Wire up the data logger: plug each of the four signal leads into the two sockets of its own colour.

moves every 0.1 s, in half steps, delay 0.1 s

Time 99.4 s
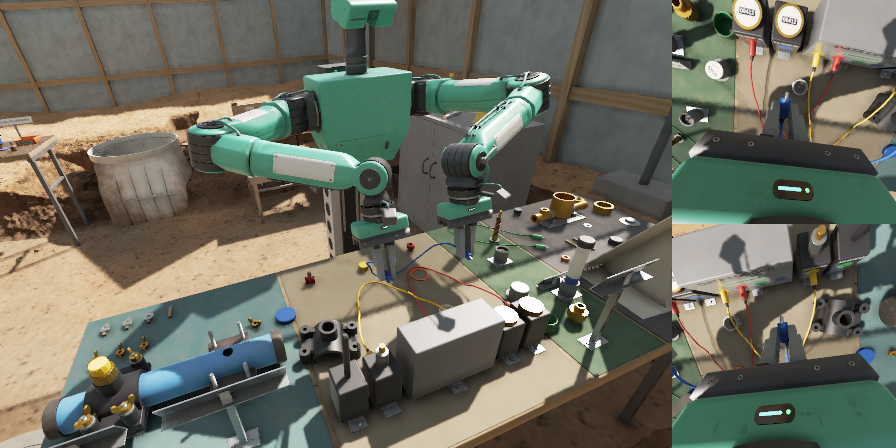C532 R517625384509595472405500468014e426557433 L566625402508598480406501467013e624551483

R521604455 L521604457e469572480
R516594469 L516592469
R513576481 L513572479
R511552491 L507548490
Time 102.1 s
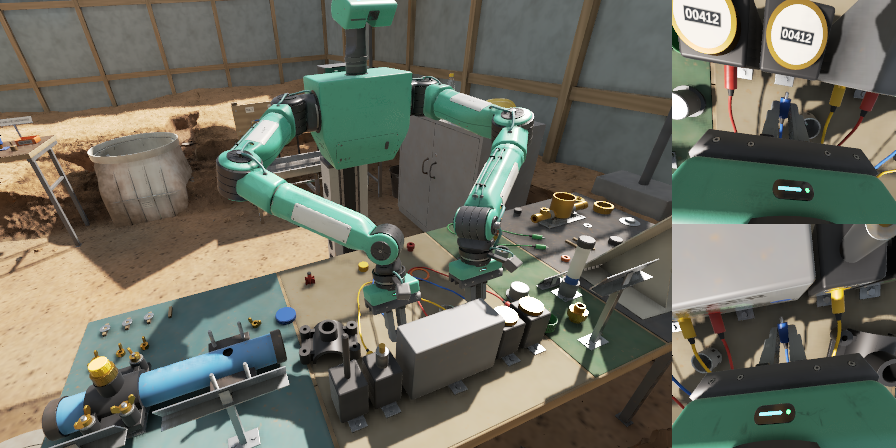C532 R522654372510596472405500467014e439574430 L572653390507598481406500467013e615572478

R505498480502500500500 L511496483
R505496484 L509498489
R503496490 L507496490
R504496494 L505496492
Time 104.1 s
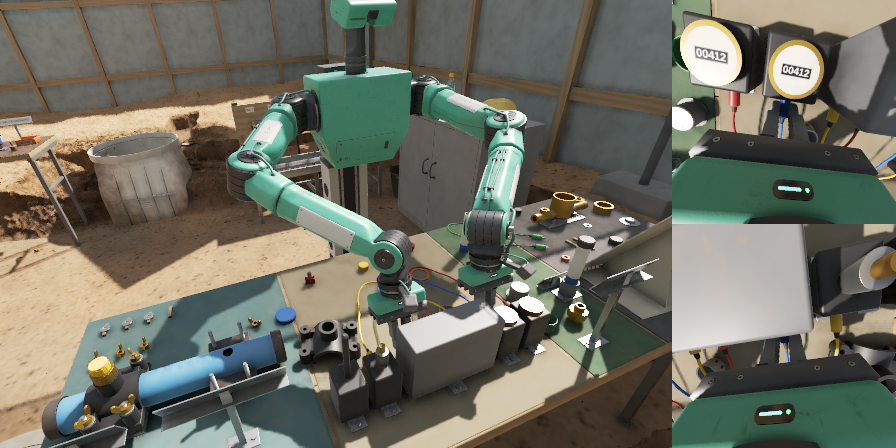C532 R523654367509596475405500468014e444575430 L575653386507598482406500466013e611573476

R507500482490500495500 L507502482490500497500
R510500477490500495500 L510502477488500497500
R507500478492500497500
L507500484
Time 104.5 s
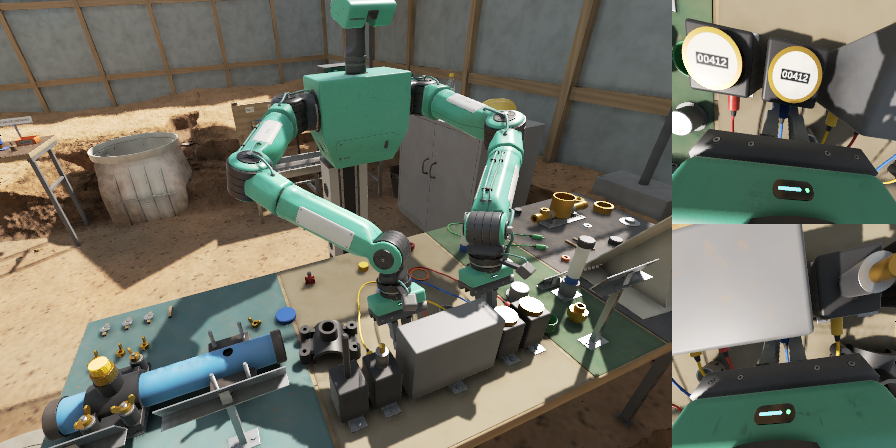C532 R523654366510595472405500468014e444575430 L575653384508597478406500466013e611574476

R507500484494500498500
hold
hold
R505498492500500500500 L505498492500500500500
R502498500504500500500 L502498500504500502500
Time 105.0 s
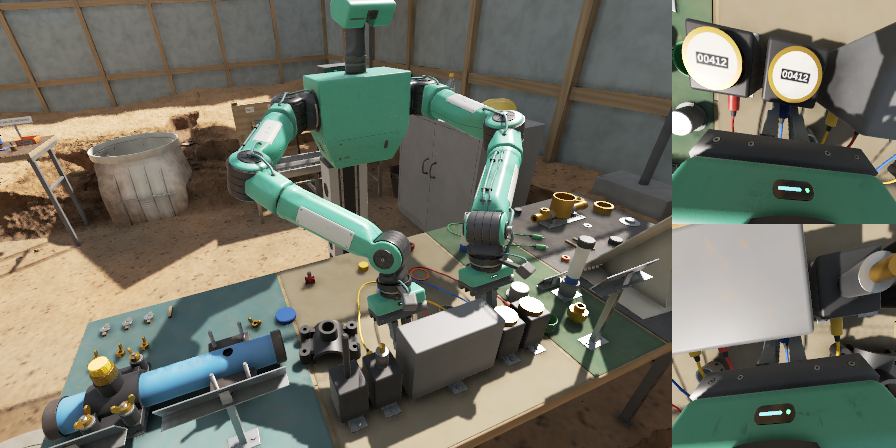C532 R523654366510595472405500467014e444575430 L575653384508597478406500466013e611574476

R500498504504500500500 L500498504504500502500
R500498506 L500498506
R500498506
hold
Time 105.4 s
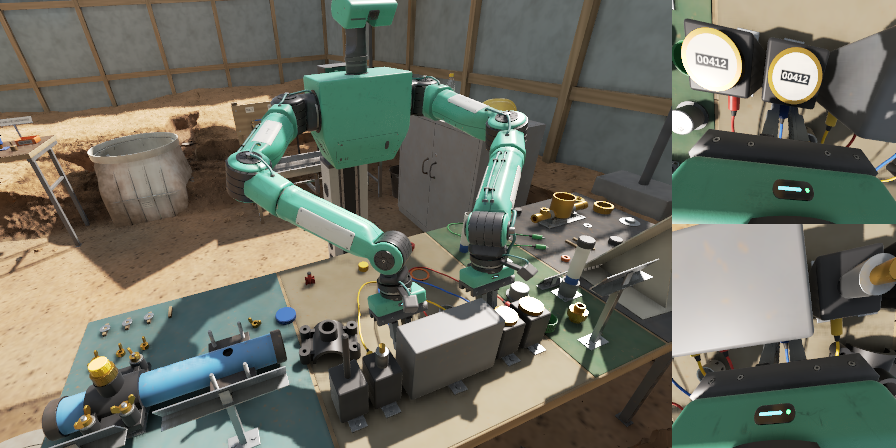C532 R523654366510596474405500467014e444575430 L575653384507598481406500466013e611573476

hold
R500498506500500500516 L500498506500500500516
hold
L500498506
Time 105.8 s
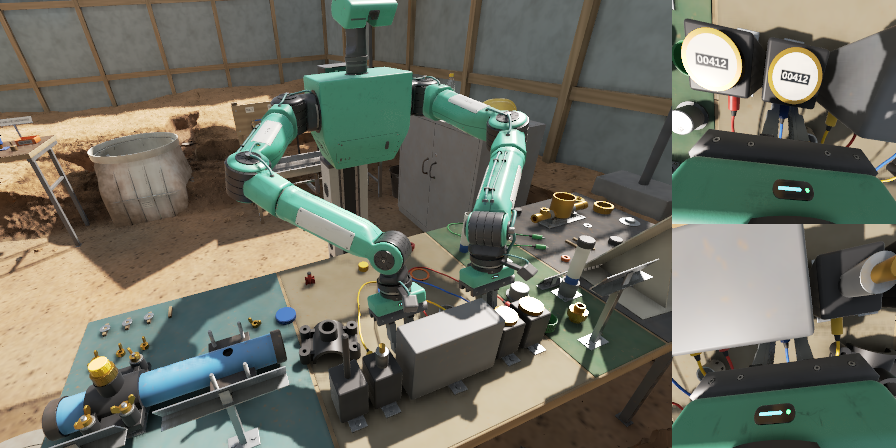C532 R523654366510596474405501467030e443575430 L575653385507598481406500466029e612573477

hold
R500486504500500500504 L500486504
R498464506 L499464508
R497430512 L499430512e514462503
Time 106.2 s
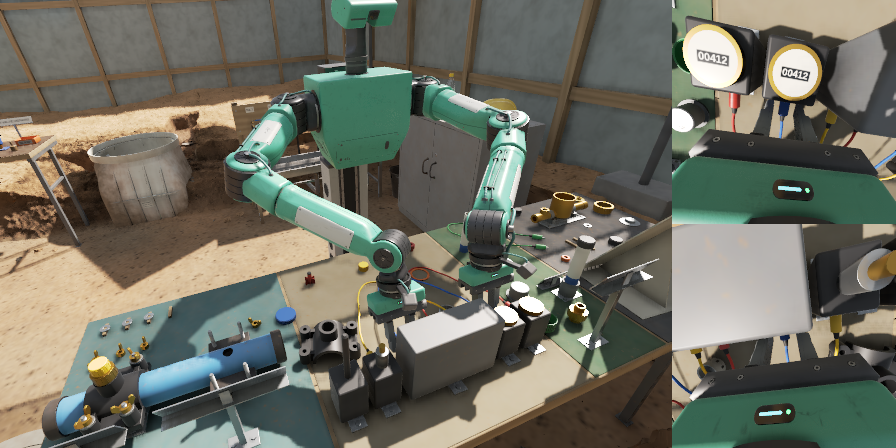C532 R523651366510596474405501467034e442573430 L575650385507598481406500466029e613571477

R499400520500498500500 L499400520e522440505
R510388533500492500500 L502388534498498500500e535430516
R525386548498482500500 L511386553494494500500
R550404567496468500500 L525406576492492497500
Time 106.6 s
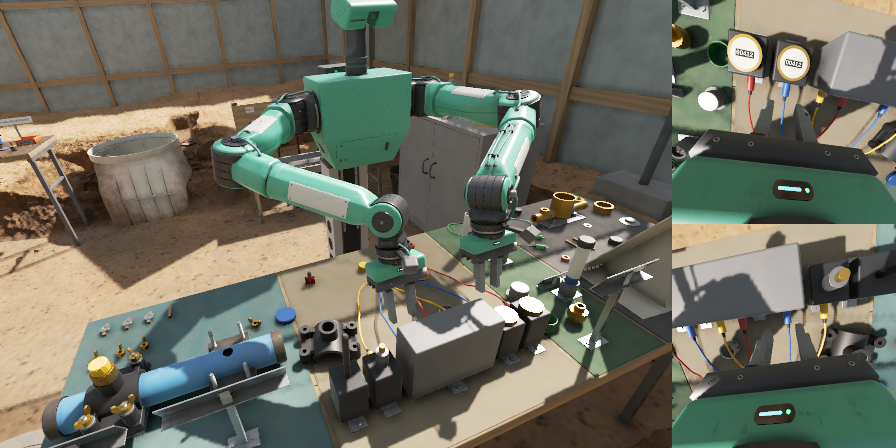C532 R525630372512596474408501462034e437563430 L575629392508597479407500464029e622557481

R571428581494458500500 L538430595490488495500
R586452592494450498500 L545456605488486495500
R592468594494446496500 L549472611486484493500e582462569
R594476594494444494500 L551480612486484493500e574466571
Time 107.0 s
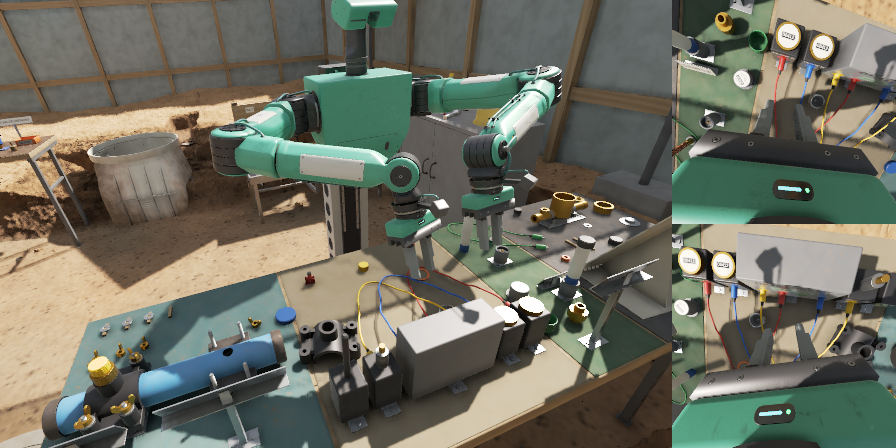C532 R541618390522594475426500433034e441559430 L584618412514595471410500456029e639546495

R588482592496446494500 L547482609486484493500
R577484581496454496500 L540488595488486493500
R560486562498464496500 L531490574492490493500
R537490541498476496500 L521494547496494496500
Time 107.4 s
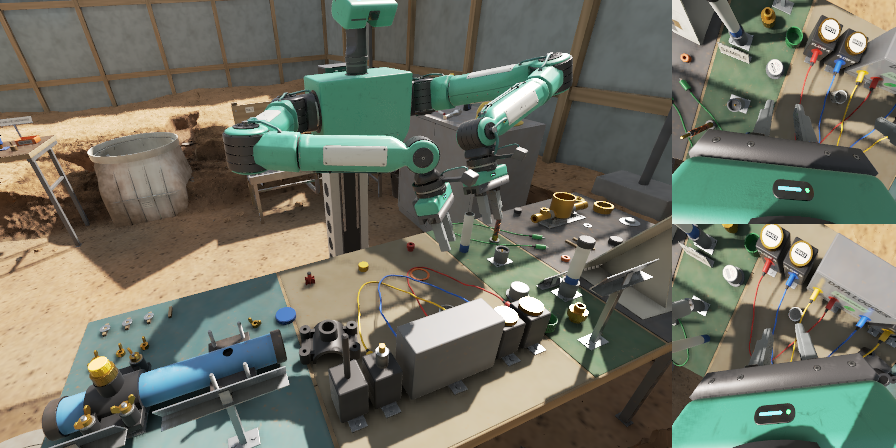C532 R558615406533593482452500412034e448559429 L592615431521591464415499448029e651542508

R515496519500490498500 L509496523
hold
hold
hold
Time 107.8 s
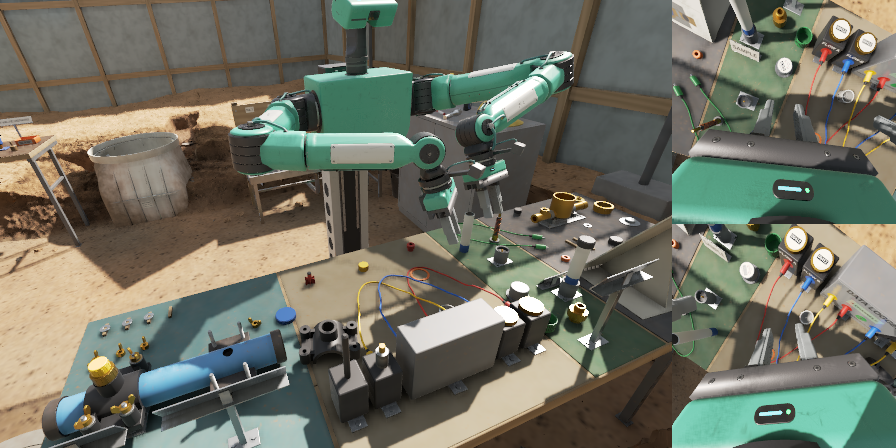C532 R560614408534593484456500410034e450559429 L593614434522591464415500447029e653542510

hold
hold
R498498500
hold
hold
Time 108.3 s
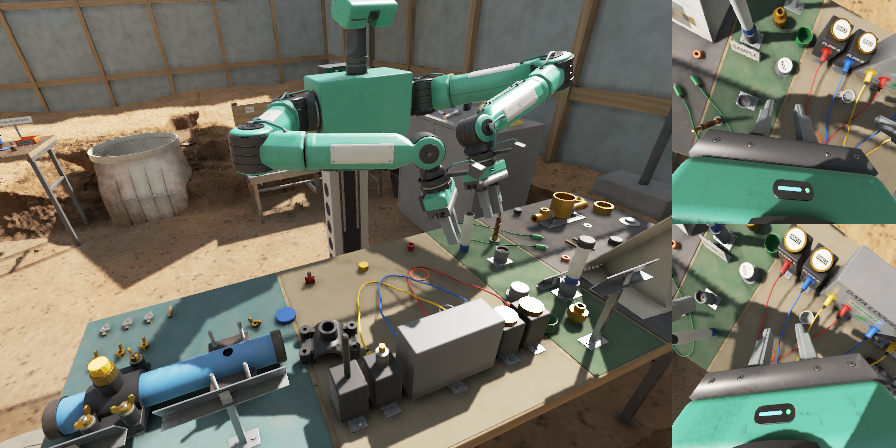C532 R560614408534593484456500410034e450559429 L593614434522591464415500447029e653542510

hold
B500501503
B500503513
B500506528
B501509543
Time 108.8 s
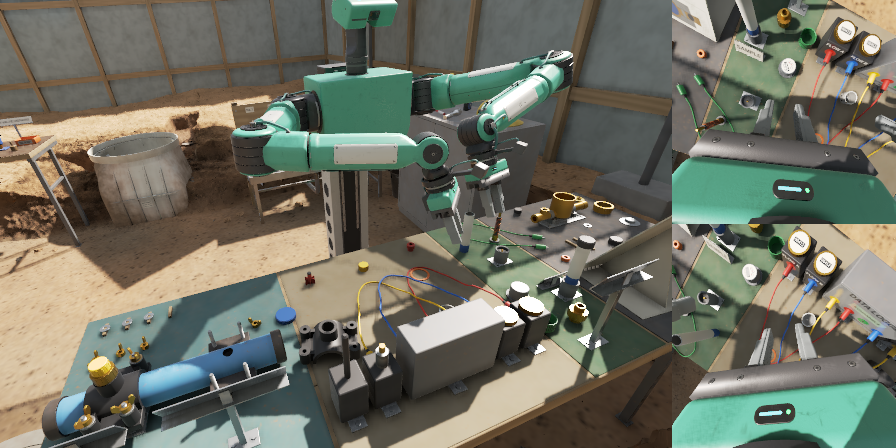C532 R566614410535592485460501408034e456559427 L599614437524591465417500444029e656542516

B501511555
B501513565
R500498504 B500515572
B500516575
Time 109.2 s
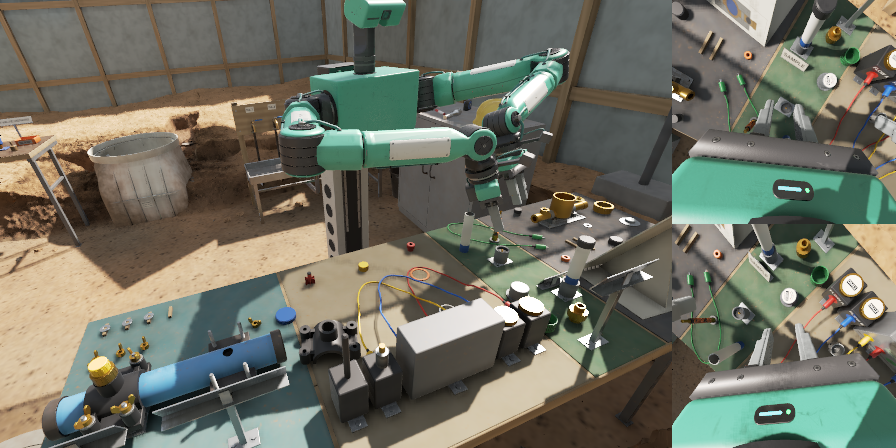C532 R594615422537593491474500403034e478559422 L622615454529591469427500432029e664542536

B500516576
B500515573
B500514567
B501512557
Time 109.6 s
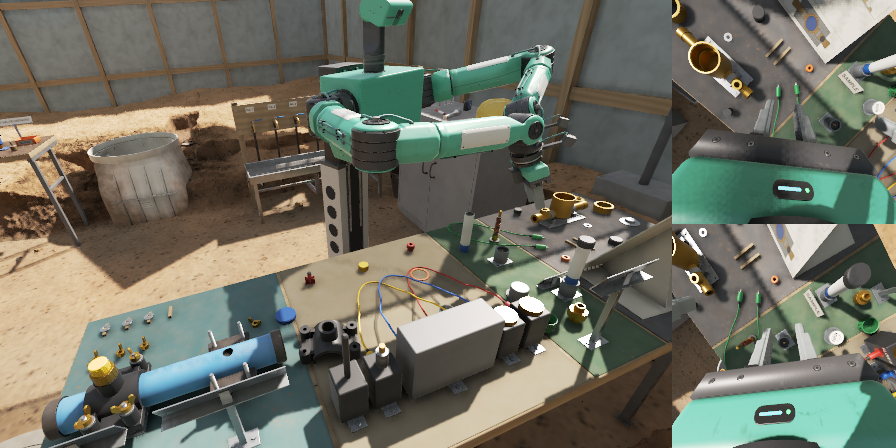C532 R633614449538593499498500400034e523559421 L652615487535591477445500416029e674542580

B501509545
B500507531
B500503515
hold
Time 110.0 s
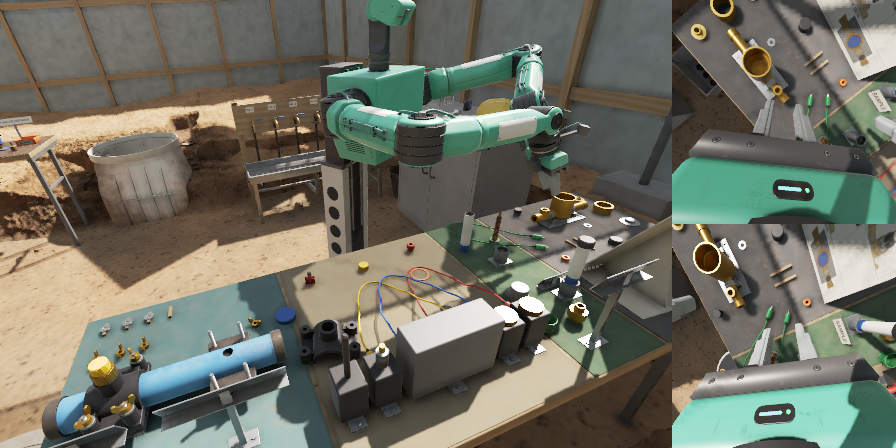C532 R646614462537593503507500400034e539559424 L662615501537591480453500412029e675542595

hold
hold
hold
hold
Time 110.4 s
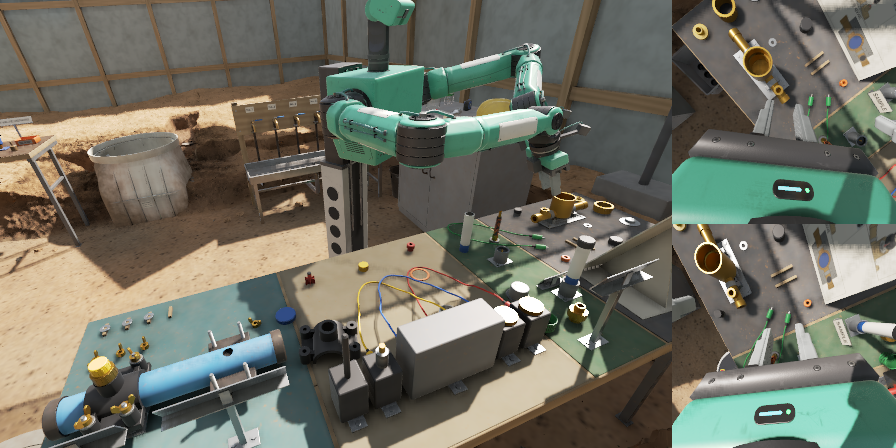C532 R646614462538593503507500400034e540559424 L662614501537591480454500411029e675542596

hold
hold
R496508500 L496488500
R496524498 L494480498
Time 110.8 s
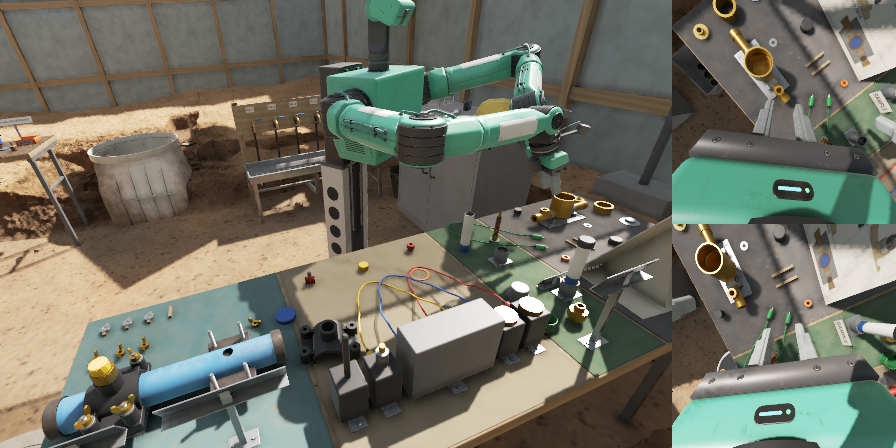C532 R646615462538593503507500400034e540559424 L662614501537591480454500411029e675542596

R496550498 L494492498
R496570498 L494514498
R496582500 L496532500
R498578500 L498536500
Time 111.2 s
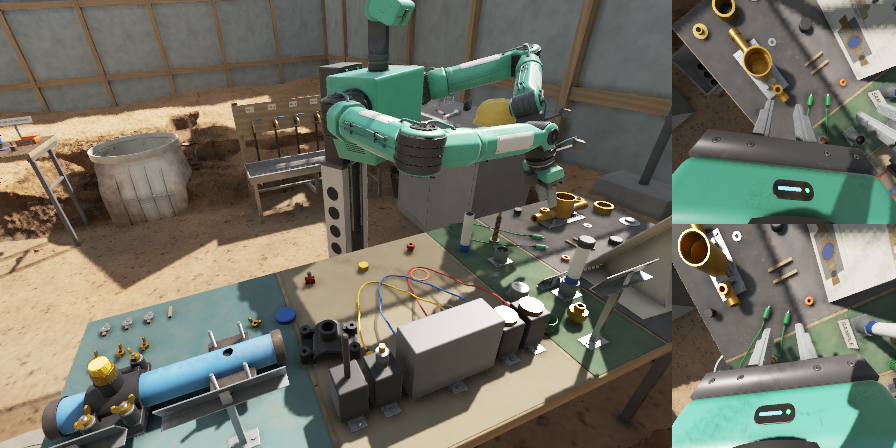C532 R645628461537593503507500400034e540566424 L661616501537591480454500411029e675543595

R498562502 L498530500
R498542502 L498522502
R496520502 L496510502
R496506500
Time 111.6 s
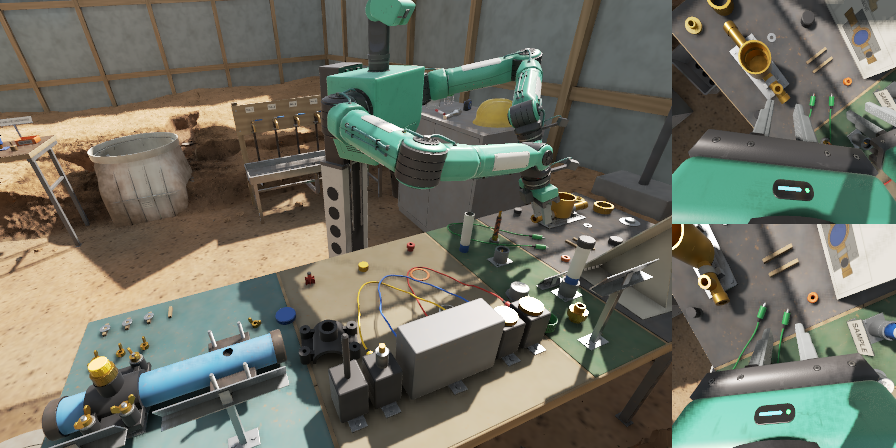C532 R645639461537593503507500400034e540571424 L661621501537591480454500411029e675546594

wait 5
L498498500
hold
hold
hold
R504518502500502498500
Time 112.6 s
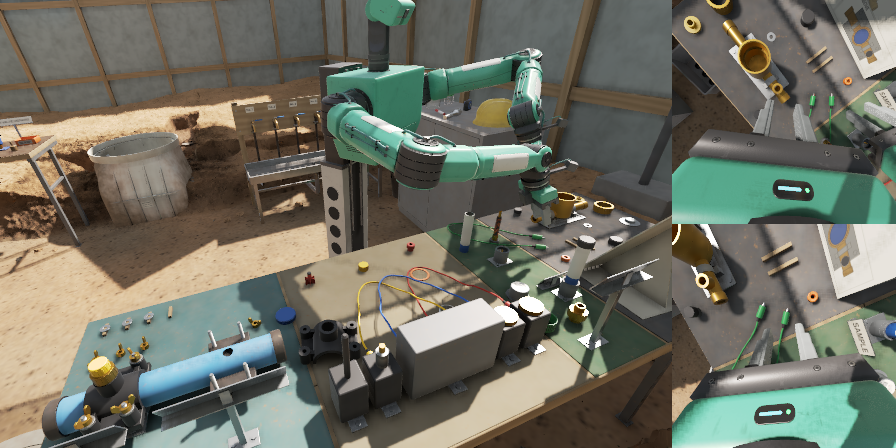C532 R645639461538593503507500400034e540571424 L661621500537591480454500411029e675546594

R510540505500504496500
R514564505501504492500
R516572505499506490500
R512574503
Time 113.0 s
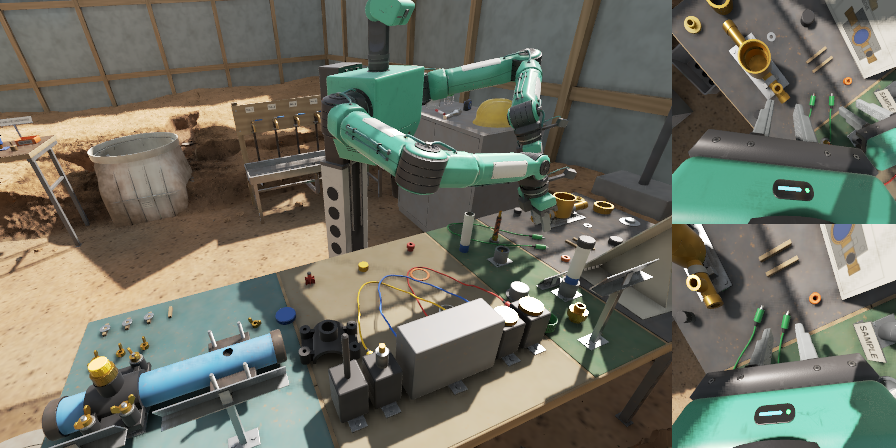C532 R647649461541591502505500400034e542579426 L661621500537591480454500411029e675546594

R508564503500504496500
R502548502500502496500
R500532502
R498522500
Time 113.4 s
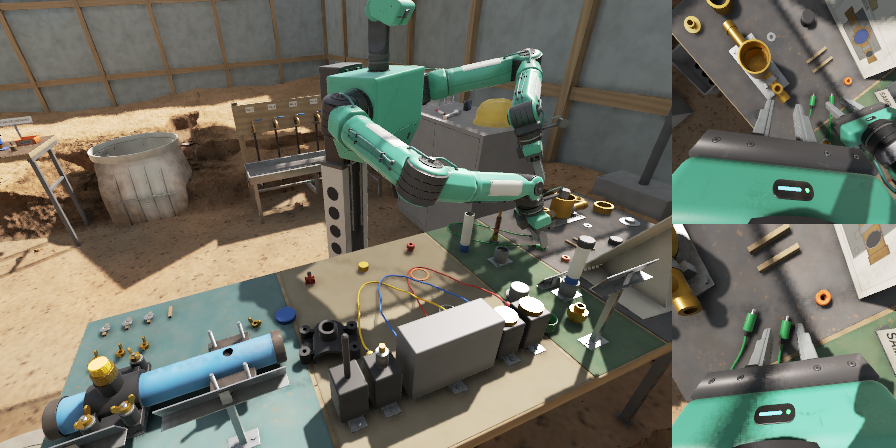C532 R649661462544590501503500400034e543585428 L661621500537591480454500411029e675546594

R498518502
R498510502
hold
hold
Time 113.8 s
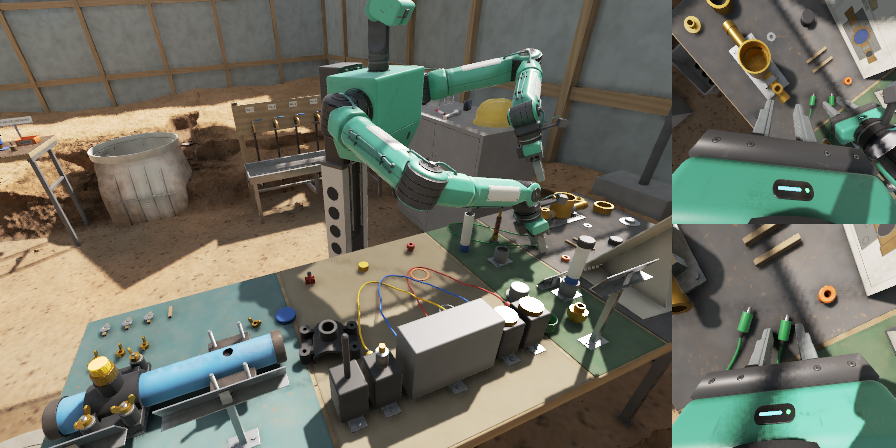C532 R649664462544590501503500400034e543586428 L661621500537591480454500411029e675546594

R498502500500500500466
hold
hold
hold
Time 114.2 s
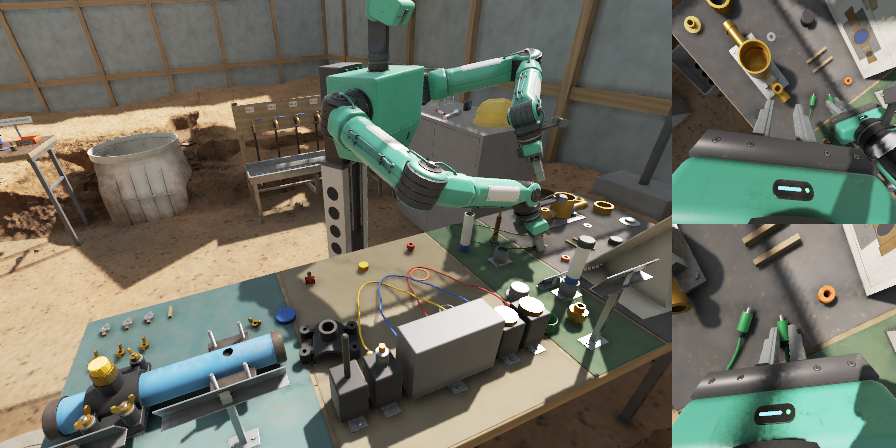C532 R649664462544590501503500400014e543587428 L661621500537591480454500411029e675546594

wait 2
R496480500500500502500
R494454498500502504500
R490422493500504504500
R482406493500506504500
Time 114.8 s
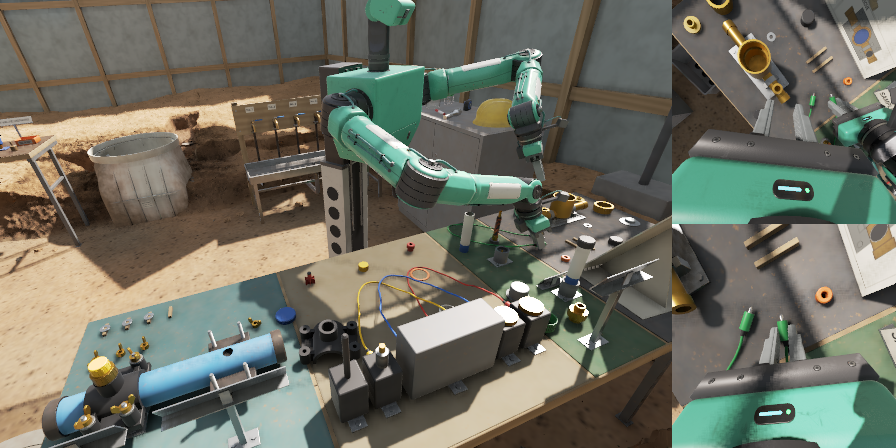C532 R649660461543590501502500400013e543584428 L661621500537591480454500411029e675546594

R475394490500512504500
R465396488500518502500
R455400485500526500500
R443406482500532498500e459446479 L496500498
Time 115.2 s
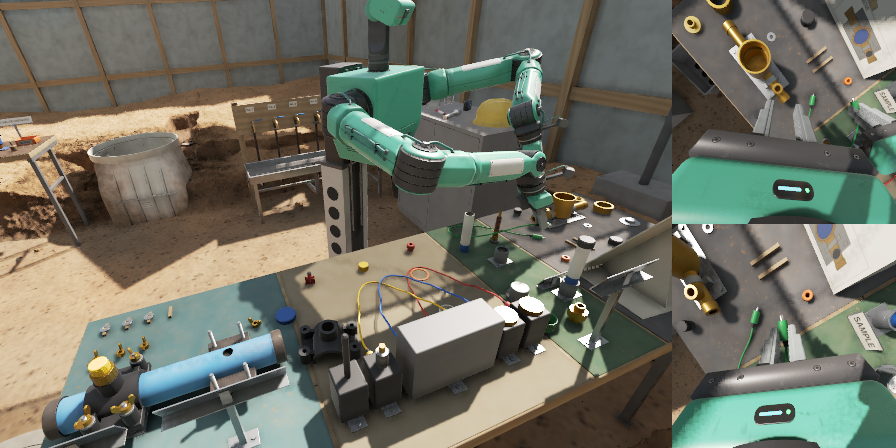C532 R644640459541591497494499400013e539573424 L661621500537591480454500411029e675546594

R433412490500536498500 L493502491
R424416497500538498500 L489504485
R417426509500538500500 L485506477500500498500e494500468
R415432518500538500500 L480510469e491502455
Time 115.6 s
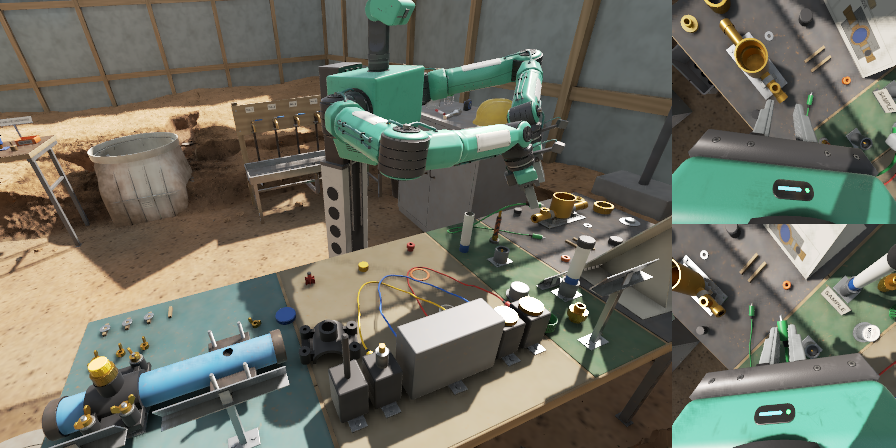C532 R629619457541590485466500406013e526560419 L660622498537591480454500411029e675546590

R414436524500536500500 L473522454500502498500e488514439
R420442527500532502500 L468536444e486526431
R440458522500524502500 L464552438498502498500e481532423
R463476514500514502500 L464560440498504498500
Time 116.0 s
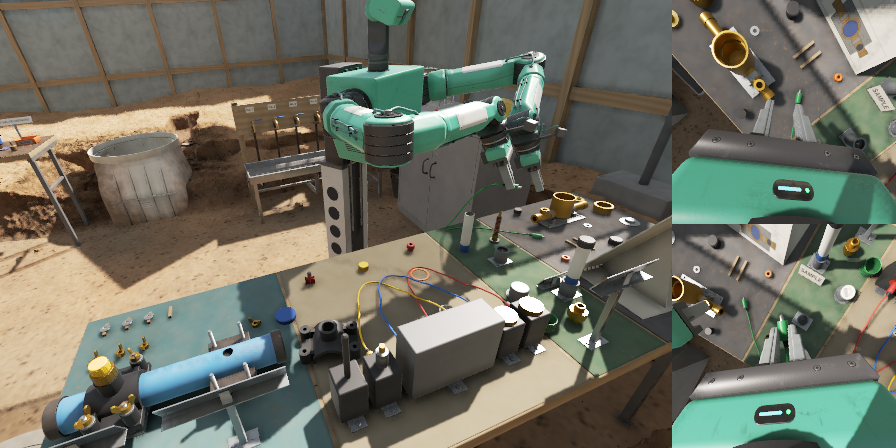C532 R612606462536590476444500417013e521553417 L654628488538590480453501412029e672550576

R484490507 L471554452
R496496504500502500500 L480540467
R500498504 L489522485
hold
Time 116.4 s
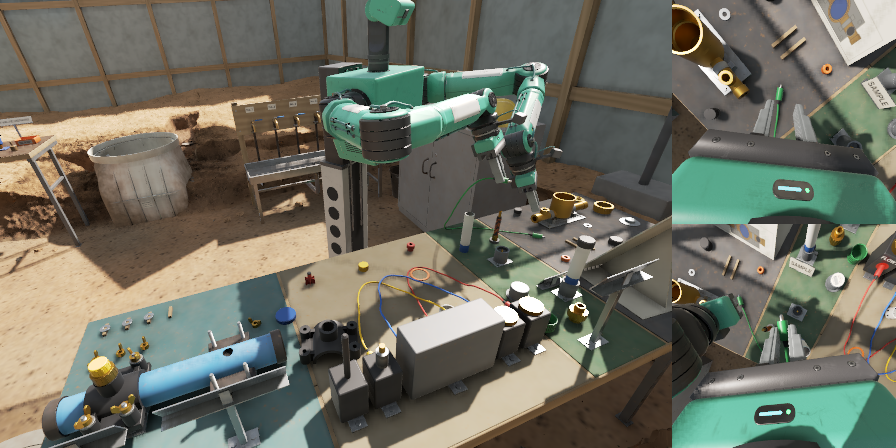C532 R609604463535590474441500419013e520552417 L649638479539590479452501413029e669556568

hold
hold
hold
hold
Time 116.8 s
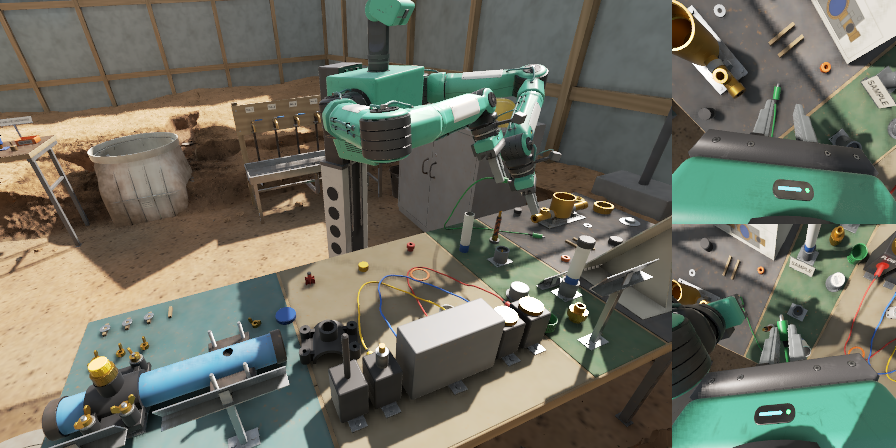C532 R609604463535590474441500420013e520552417 L649639478539590479451500413029e669556567

hold
R500498504
hold
L500498502
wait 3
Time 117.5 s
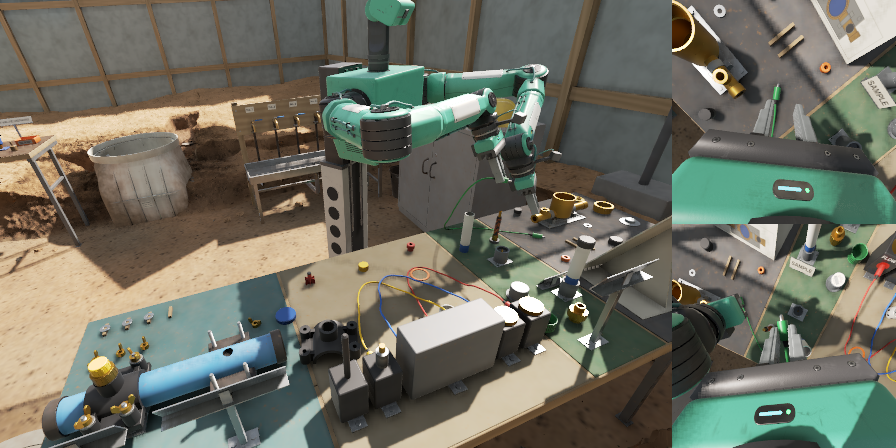C532 R609604463535590474441500420013e520552418 L649639478539590479451500413029e669556567

L508518503
L516540503
L524560504e502534500
L526568502498500500500e500538496
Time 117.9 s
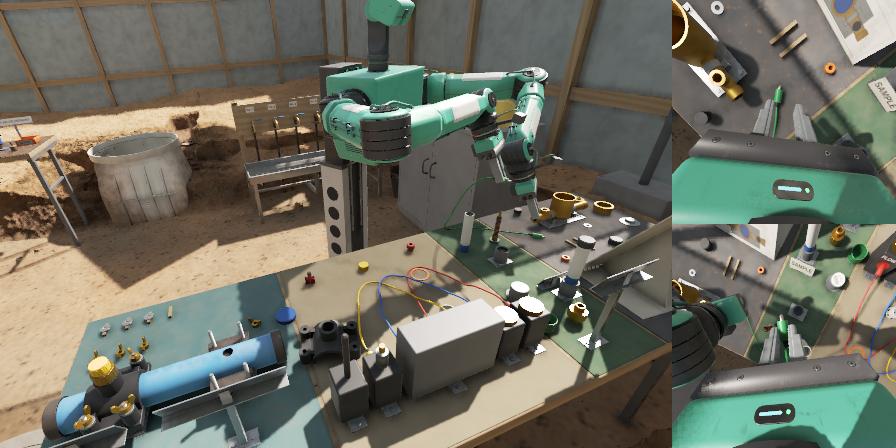C532 R609604463535590474441500420013e520552418 L652646478538590479451500413029e669561567

Re502504500 L522570501e498542494
L514566503e496544494
L508546501e496534496
L500532502e496526496
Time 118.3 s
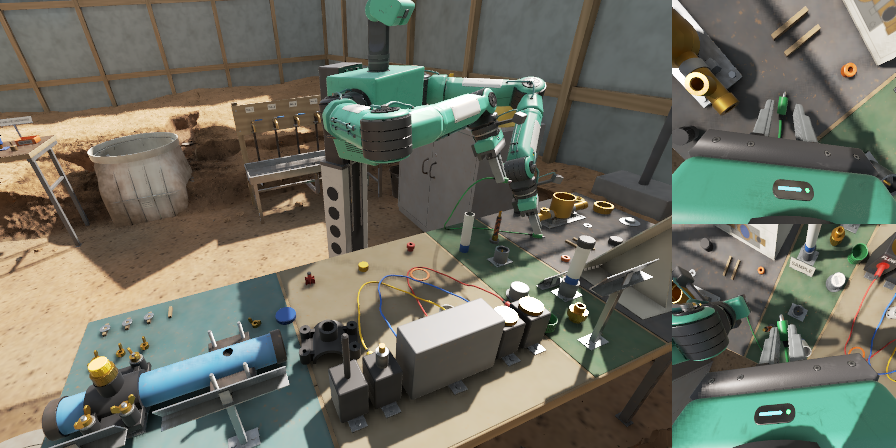C532 R610604463535590474441500420013e521552417 L655660478539590479452500413029e668569566

L498522502e496516494
L498520502
L500510500
L500504502500500500471
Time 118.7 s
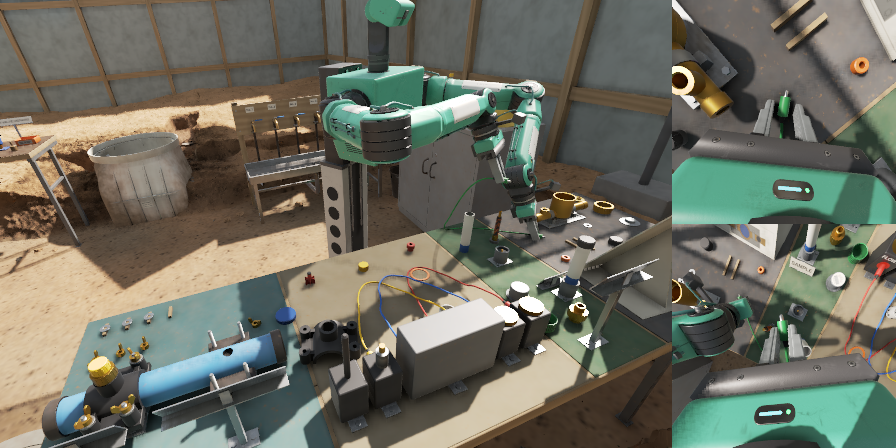C532 R609604463535590474441500420013e520553418 L655663478539590478451500413029e668571566

hold
hold
hold
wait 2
L498480504
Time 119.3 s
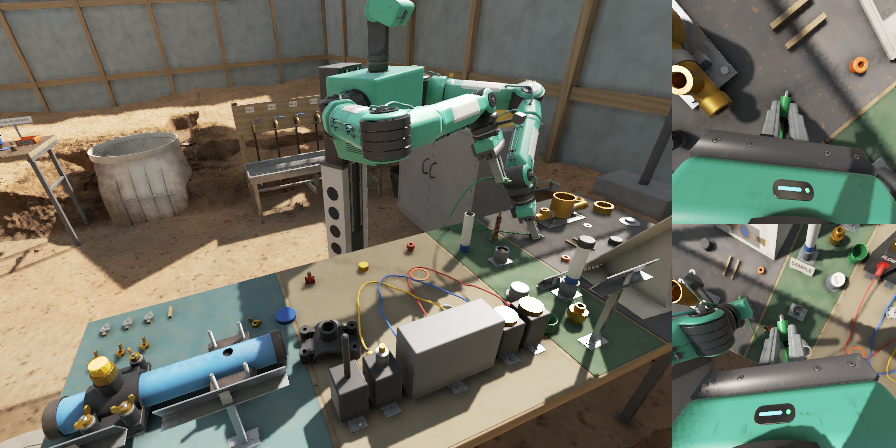C532 R609604463535590474441500420013e520553418 L655663478539590478451500413013e668571566

L492452505
R498494504 L483416509e507450510
R496492506500502500500 L477394517e507436514
R496488506 L472382526e510430527
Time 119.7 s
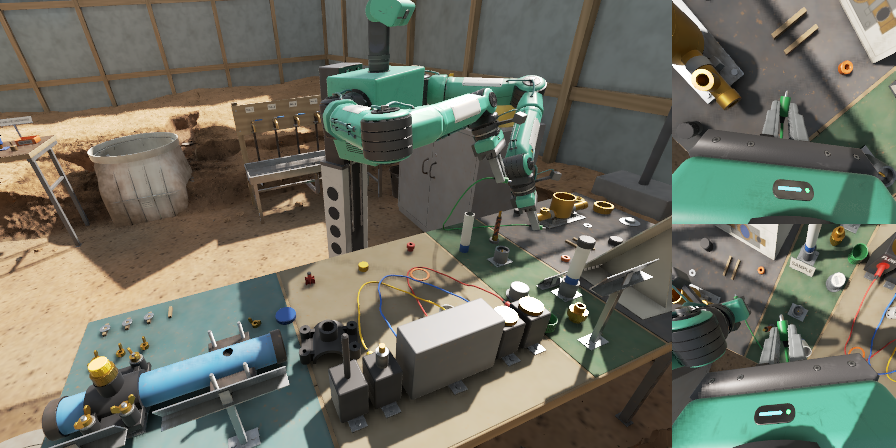C532 R609604463535590474440500420013e521552418 L652649480539590478451500413013e669562568

R495484510500504500500 L467384538500504500500e510430535
R493480512500504500500 L465392550500506500500e509436543
R491472515500506500500 L462392558500508500500e507436547
R489468515500506500500 L460394564500508500500e507438553
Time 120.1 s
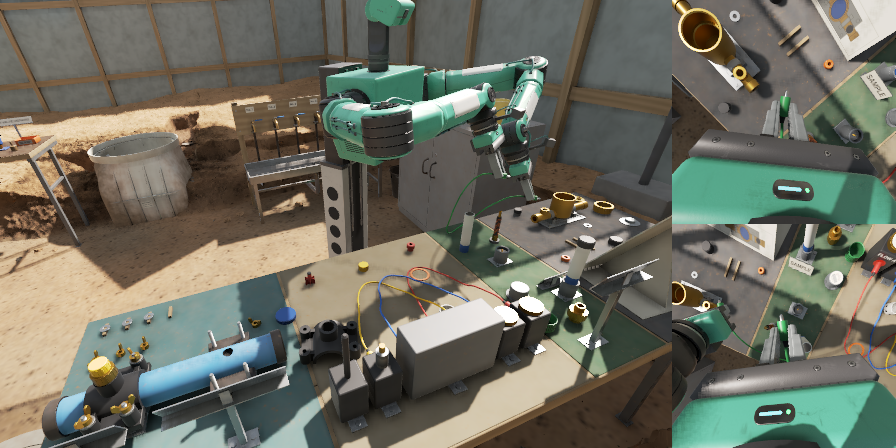C532 R608600465534590473438500422013e521550418 L645626489538589476448500415013e671547577

R487464517500506500500 L460394562500510500500e503438552
R481456513498506500500 L462392556500510498500e499440550
R477446513498504498500 L463390550500510498500e493440546
R471432508498504498500 L465386542498510498500e489440543
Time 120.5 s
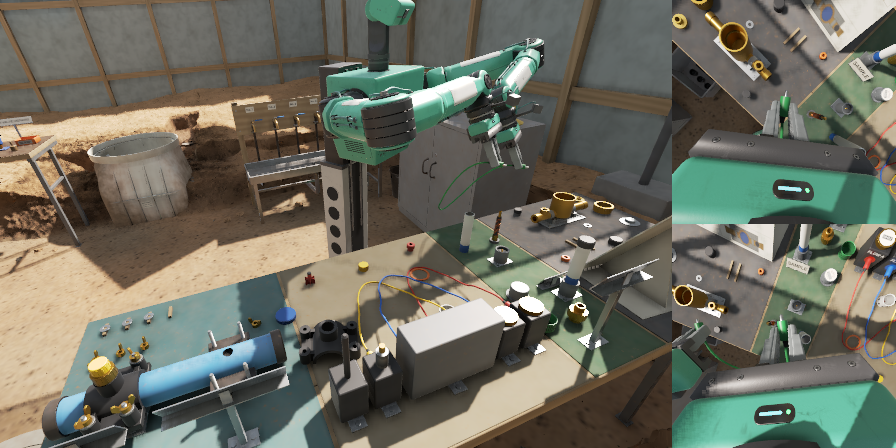C532 R605591468533590471435500424013e521545419 L637603500537589473442500419013e671534588

R466424506498504498500 L466380532498510496500e485436539
R462416494496504498500 L469378516498510496500
R466418476496502496500 L470384494498508496500
R476428438 L479400455498506498500
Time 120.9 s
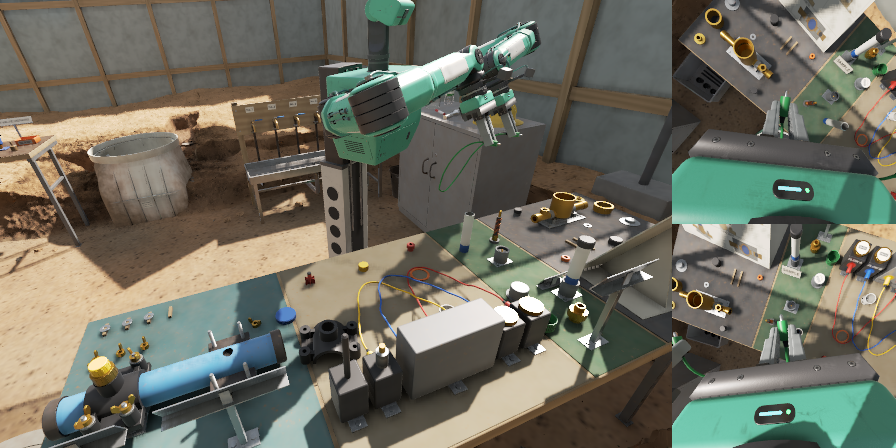C532 R599577467534589469433500426013e517538419 L632582505537588470437500422013e669524594

R486444405498500498500 L487422419
R493458387498498500500e429510489 L497444398500502500500e469476426
R497470390500496500500e440512492 L499458396e467482424
R500476412 L500470414
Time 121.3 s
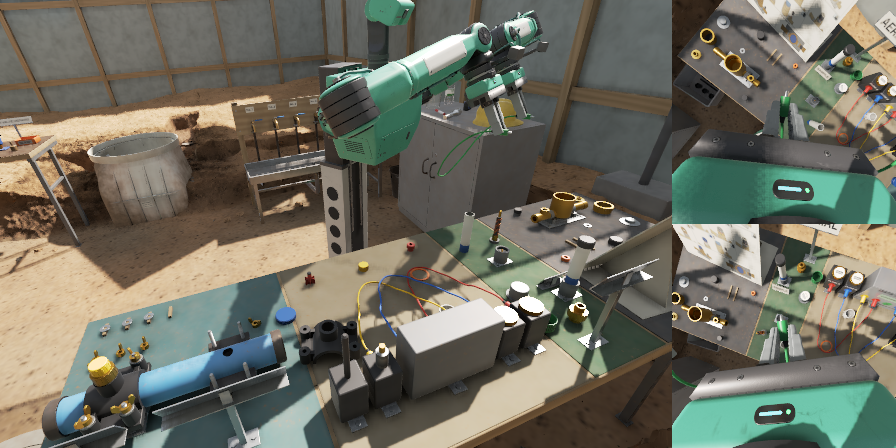C532 R596565444535588469434500425013e499538417 L630566485537588469435500424013e661516580

R500482440498498498500 L500478440
R502488470 L502488472
L502494494
hold
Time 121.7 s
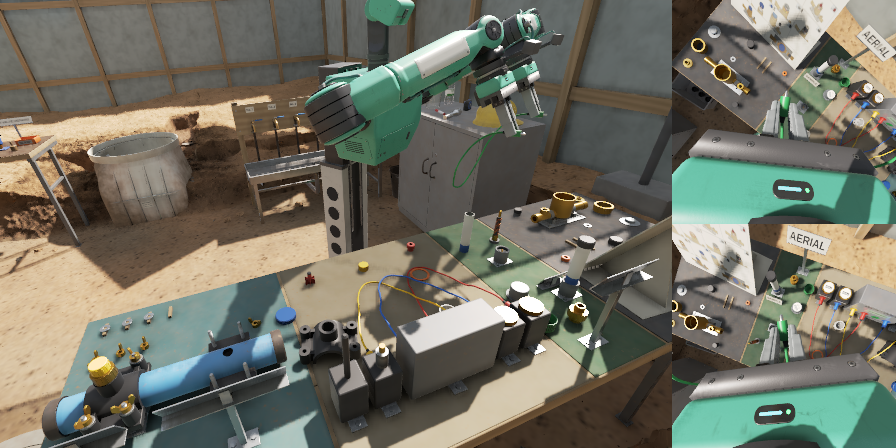C532 R596563435536588469435500424013e495540417 L630563476537587468435500424013e658515574

hold
hold
hold
B499495493
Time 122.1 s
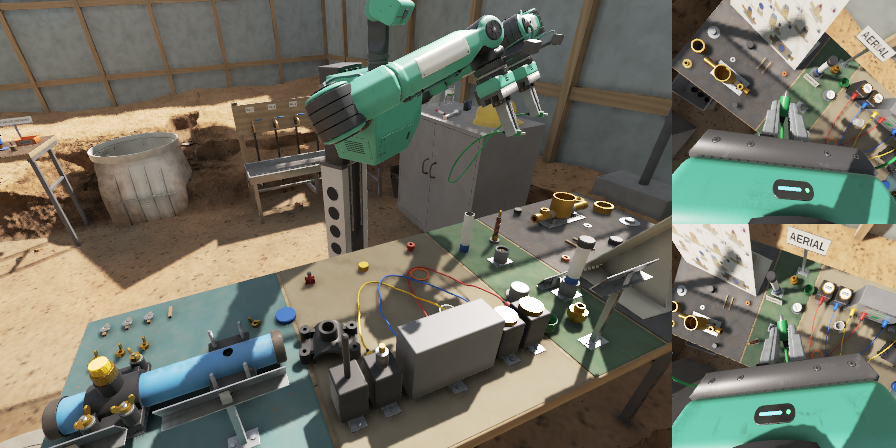C532 R596563436536588469435500424013e495540417 L630563476537587468435500424013e658515574

B496486479
B492475464
B488466450
B486459439
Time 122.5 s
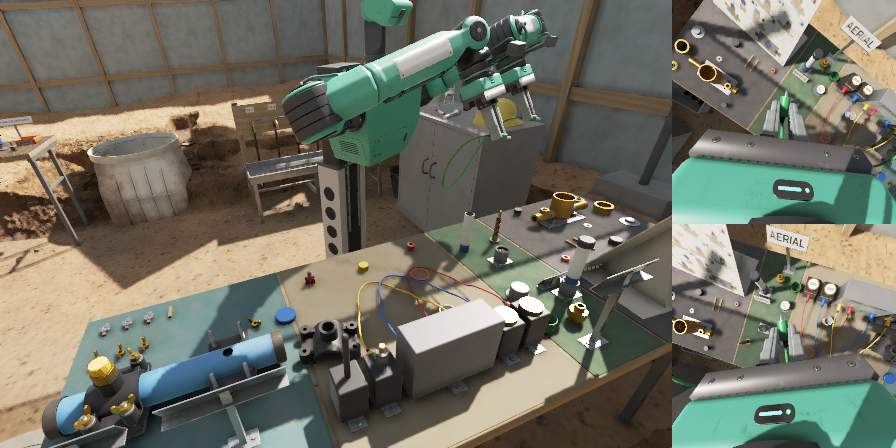C532 R576563425533588466428500430013e473540415 L613563462533587465428499430013e650515556

L492498499500500498500 B484453430
L498498504 B483450426
B482449425
B482451427
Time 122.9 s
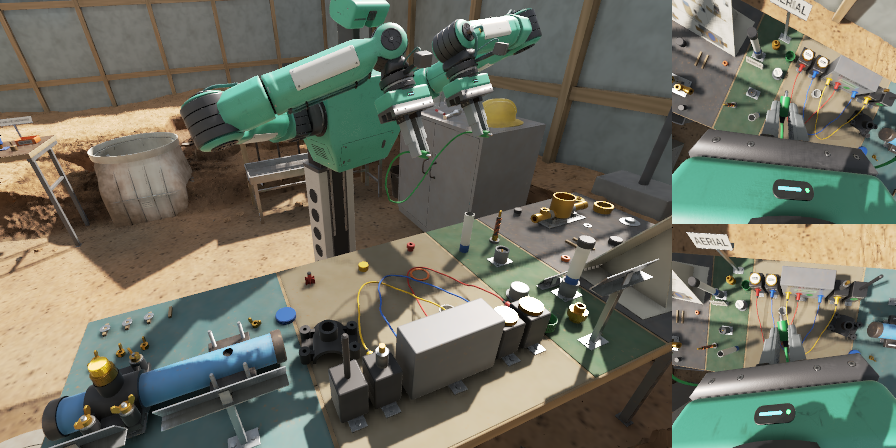C532 R524563407526588460415500447013e422540419 L568563435526587459415500447013e624515520

B484455432
B486460440
L506498504 B490468452
B493477465
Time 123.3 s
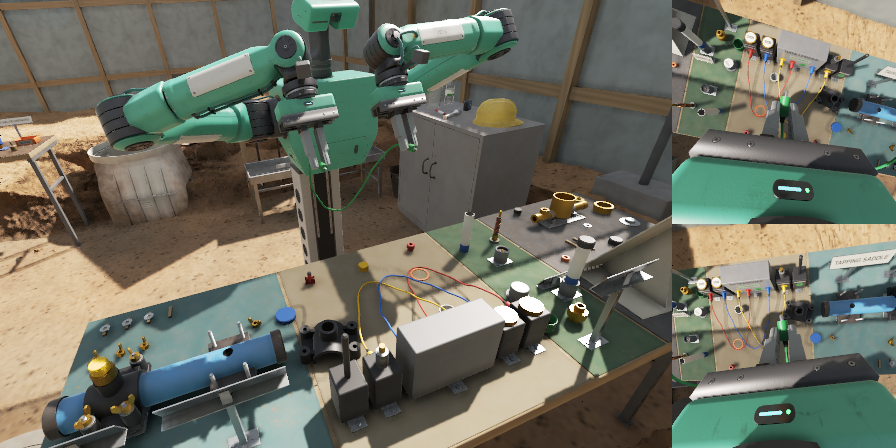C532 R478563401518588456407501463013e381540431 L527563422519587455407501463013e598515495

B496488481
hold
hold
hold
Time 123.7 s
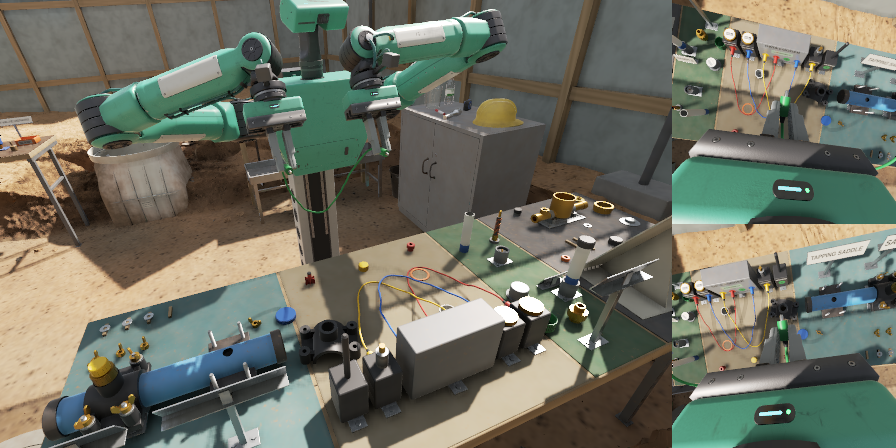C532 R471563401516588455406500466013e374540434 L520563420517587454406500466013e593515491

hold
hold
hold
hold
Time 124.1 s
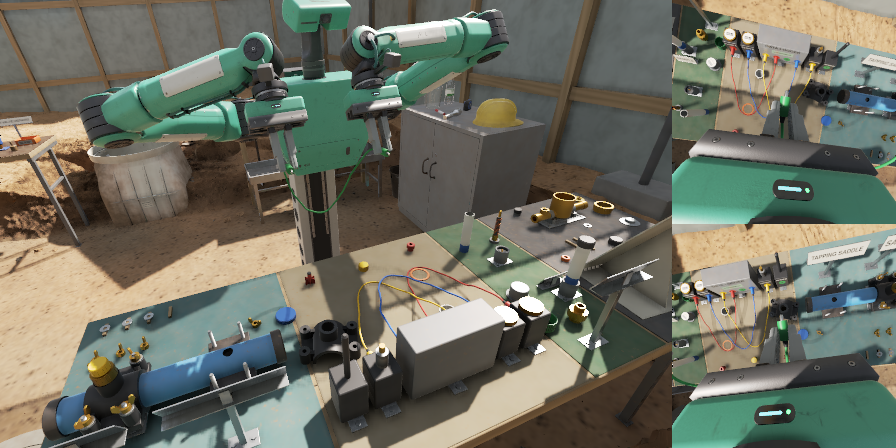C532 R470563401517588455406500466013e374540434 L519563420517587454406500466013e592515491

hold
hold
hold
hold
